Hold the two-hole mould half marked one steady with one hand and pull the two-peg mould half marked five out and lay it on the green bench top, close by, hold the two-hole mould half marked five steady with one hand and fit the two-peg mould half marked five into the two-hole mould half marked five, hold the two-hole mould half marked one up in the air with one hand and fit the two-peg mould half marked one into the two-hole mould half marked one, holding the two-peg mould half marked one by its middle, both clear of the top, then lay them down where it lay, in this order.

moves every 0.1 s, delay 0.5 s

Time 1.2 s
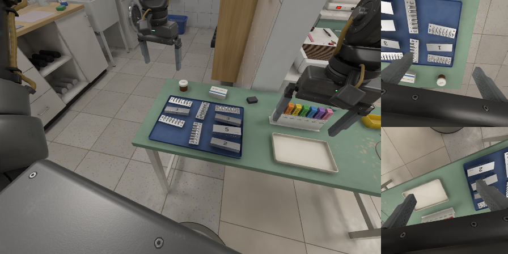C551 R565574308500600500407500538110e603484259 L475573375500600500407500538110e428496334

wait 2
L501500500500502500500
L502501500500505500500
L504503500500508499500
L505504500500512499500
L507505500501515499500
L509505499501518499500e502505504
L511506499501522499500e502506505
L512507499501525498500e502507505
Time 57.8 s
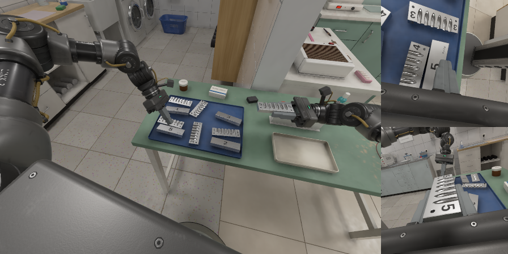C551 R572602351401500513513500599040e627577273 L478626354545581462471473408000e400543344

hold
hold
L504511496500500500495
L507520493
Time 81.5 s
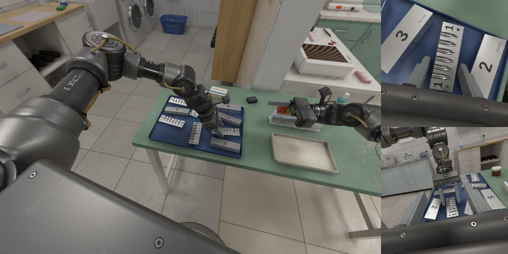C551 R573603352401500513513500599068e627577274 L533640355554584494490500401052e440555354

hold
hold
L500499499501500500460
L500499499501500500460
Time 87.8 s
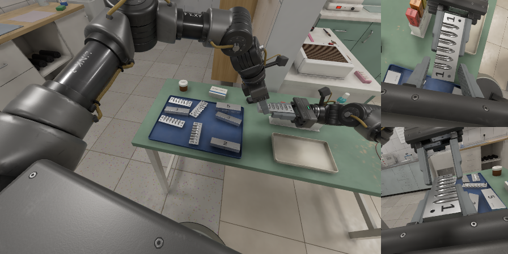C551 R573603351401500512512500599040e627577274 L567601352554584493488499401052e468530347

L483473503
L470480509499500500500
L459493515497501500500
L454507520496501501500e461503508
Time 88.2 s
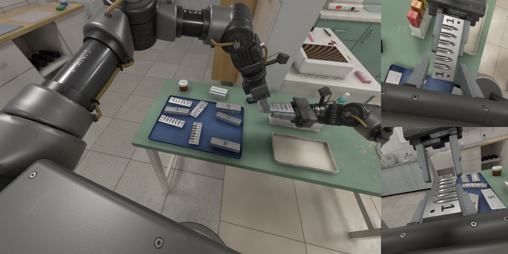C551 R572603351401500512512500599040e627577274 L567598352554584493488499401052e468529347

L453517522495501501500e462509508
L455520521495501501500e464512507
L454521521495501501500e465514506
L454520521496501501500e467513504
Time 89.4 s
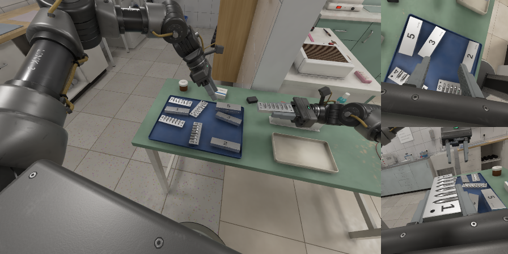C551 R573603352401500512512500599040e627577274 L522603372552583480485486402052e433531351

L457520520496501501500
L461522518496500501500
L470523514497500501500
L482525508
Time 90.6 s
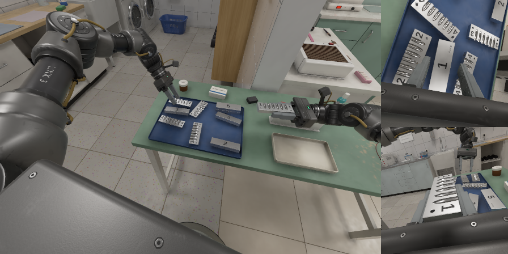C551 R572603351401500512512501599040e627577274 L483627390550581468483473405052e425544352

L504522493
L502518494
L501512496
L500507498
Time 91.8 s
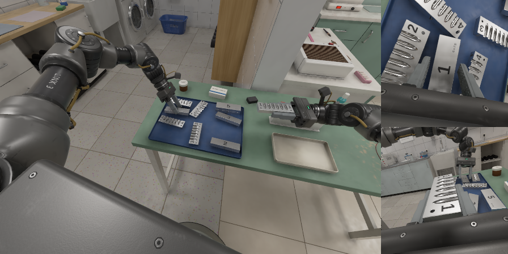C551 R572603352401500512512500599040e627577274 L485639386550581468484473405052e424552353

L500489500
L500481500
L500476500
L500475499
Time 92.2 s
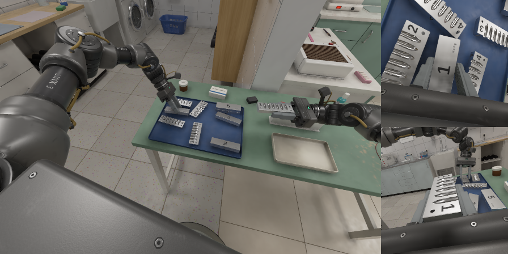C551 R572603352401500512512500599040e627577274 L485638386550581468484473405039e424552353

L500478500
L500486500
hold
hold
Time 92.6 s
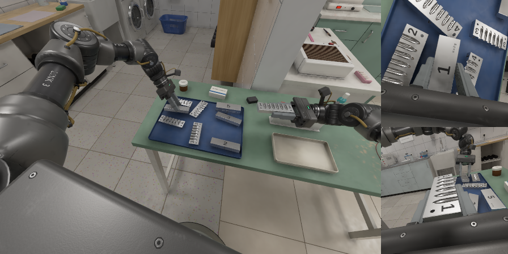C551 R572603351401500512512501599040e627577274 L485634386550581468484473405039e423549352

hold
L500487499
L502474498
L511463495501500500500
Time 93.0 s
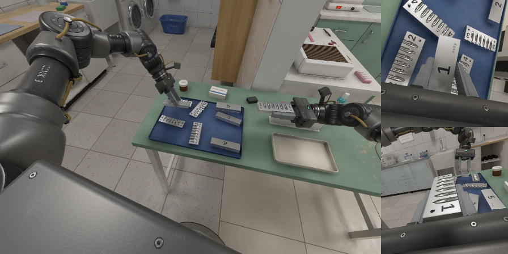C551 R572603352401500512512500599040e627577274 L485626386550581468484473405039e422544352

L523460490502500499500
L535462486503500499500
L542465483503499499500
L545468481504499499500
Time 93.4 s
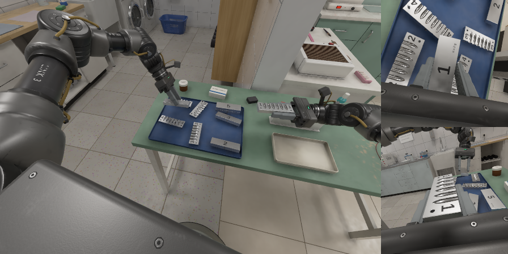C551 R573603351401500512512501599040e627577274 L485624386550581468484473405039e422543351

L547469480504499499500
L547471480504499499500
L548472480504499499500
L549473480504499499500
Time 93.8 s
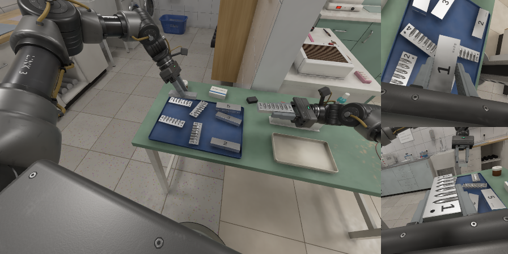C551 R573603352401500512512500599040e627577274 L495609382550581471484476404039e421535350

L551475479504499499500
L551480479505499499500
L552484479505499499500e538487496
L553488479505499499500
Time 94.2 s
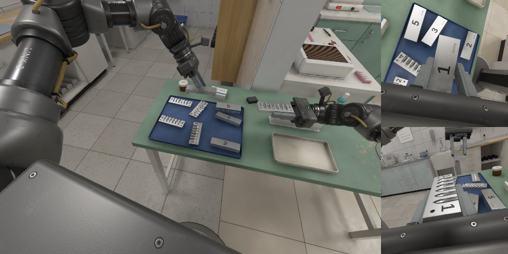C551 R572603352401500512512500599040e627577274 L514597374551583477485482403039e427529350

L554491478505499499500
L554495477505499499500
L554497478505499499500
L553500479504499499500
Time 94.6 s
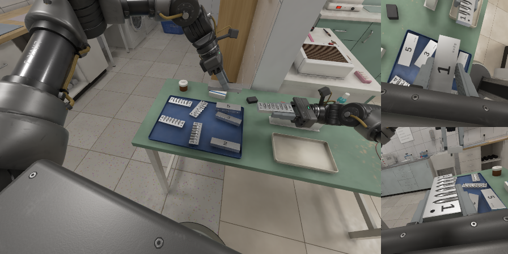C551 R572603352401500512512500599040e627577274 L535588366552583483486488402039e439525350

L549503482504499499500
L539510488
L528516494
L514518498
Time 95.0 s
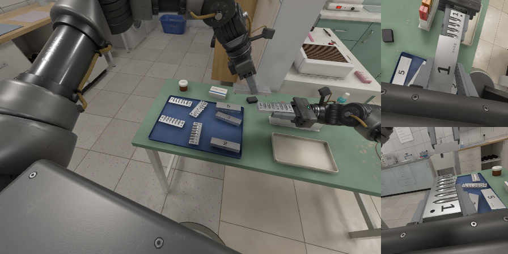C551 R572603351401500512512500599040e627577274 L557585357553584489488495401039e456521347

L504515500
L499507500
L499503500
L500500499
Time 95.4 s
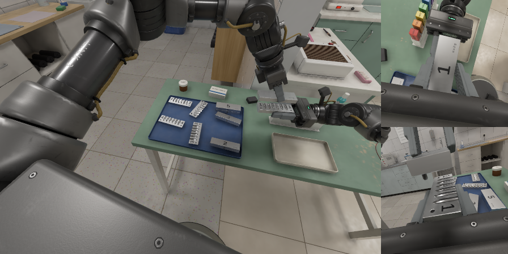C551 R572603352401500512512500599040e627577274 L575588351554584493489499401039e474522342

hold
hold
L499499500
hold
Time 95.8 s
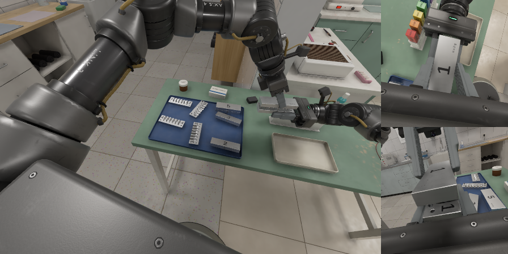C551 R572603351401500512512501599040e627577274 L578593351554584493489499401039e479526342

hold
hold
L499499499
hold
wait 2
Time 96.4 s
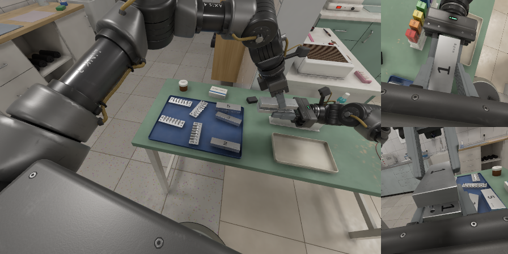C551 R572603351401500512512500599040e627577274 L578593351554584493489499401039e478527342

hold
L500500500501500500500
L500502500
L500504499
L500505499
L500505500
L500505500
L499505500
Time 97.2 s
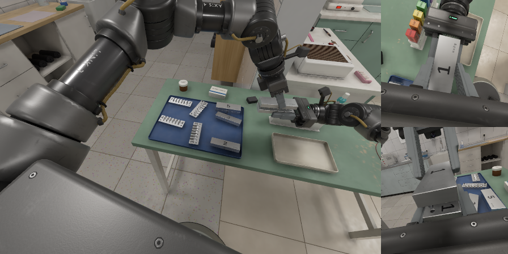C551 R572603351401500512512500599040e627577274 L578594351554584494489500401039e478527342

L499506500
L499507500
L500507500
L500506500
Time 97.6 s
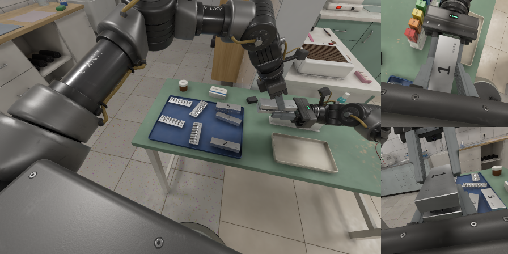C551 R573603351401500512512500599040e627577274 L578595351554584493488500401039e479528342

hold
L499504499
hold
hold
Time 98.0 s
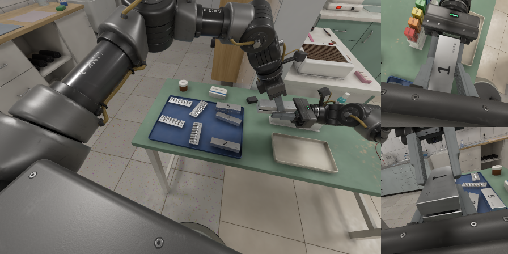C551 R573604351401501512512500599040e627577274 L578596351554584493488500401039e478529343

hold
L500501500
R500497500500501500528 L499499499500500500500
L499499499
hold
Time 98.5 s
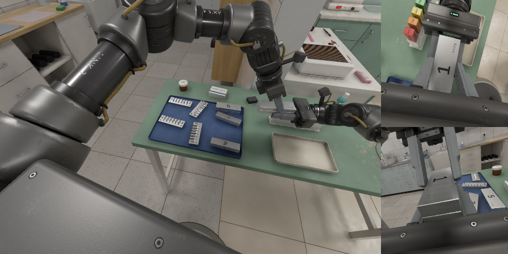C551 R573604351401501512512500599040e627577274 L578597351554584493488500401039e478529343

R500502499500500501500
hold
hold
L499497500
L497491500
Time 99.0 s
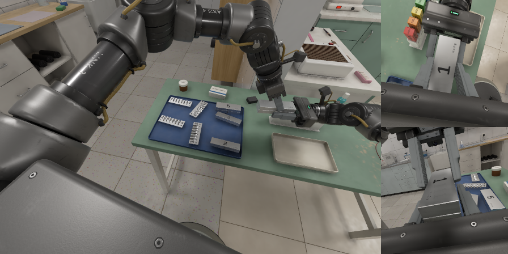C551 R572603352401501512512500599045e627577273 L577597351554584493488500401039e478529343

L495484500
L492475501
L487468501
L475464502
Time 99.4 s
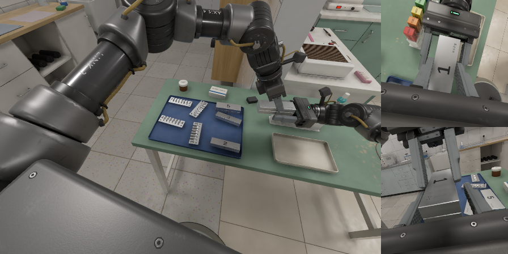C551 R573603351401500512512500599068e627577273 L578597351554584493488500401039e478529343

L464467502
L454480503500501500500
L449497503500502501500
L451517506e454506511
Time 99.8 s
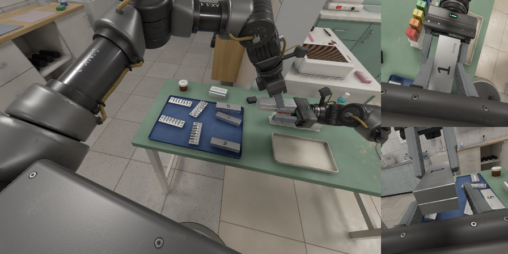C551 R573603351401500513513500599068e627577273 L576592351554584493488500401039e476526342

L457532509500501500500e460514511
L462540512e465523512
L464540515500501500500e469524510
L469543512
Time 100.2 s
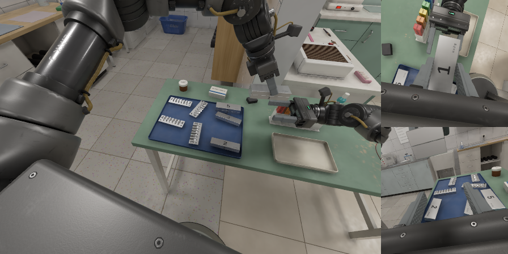C551 R573603352401500513513500599068e627577274 L566581352555584494488500401039e463518344

L477548505
L494549494
L509548485
L513547484
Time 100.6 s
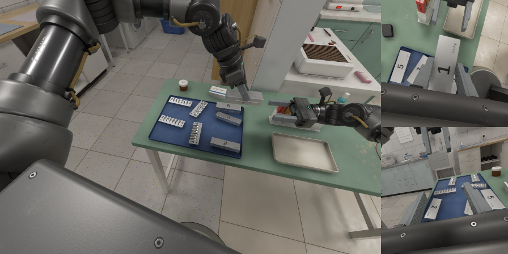C551 R573603351401500513513500599068e627577273 L546591355554584493486500401039e446523349

L509546489
L503540496
L500532499
L499522500
